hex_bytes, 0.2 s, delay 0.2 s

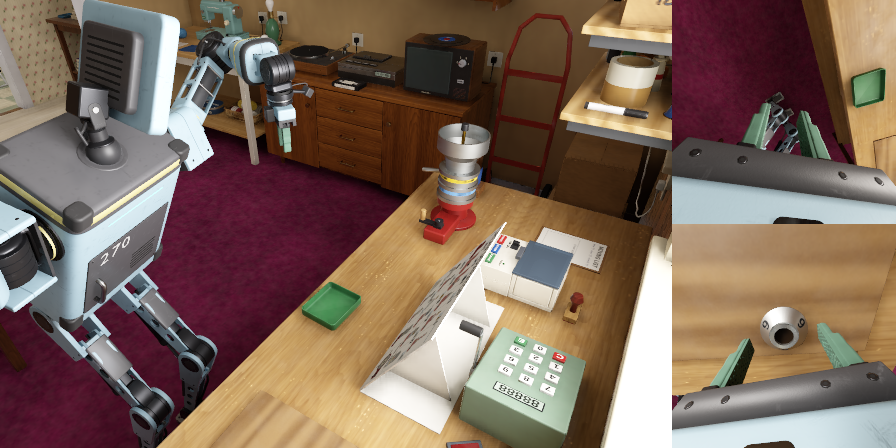R -408 883 252, -1 100 1, -41 0 -91, 83. L -162 585 1213, 0 100 0, 35 0 -94, 36. Base. Camera 1687, -2 58 81, 100 3 0

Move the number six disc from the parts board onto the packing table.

8017FF88E8008008003ED800800800800800800AC4800800800
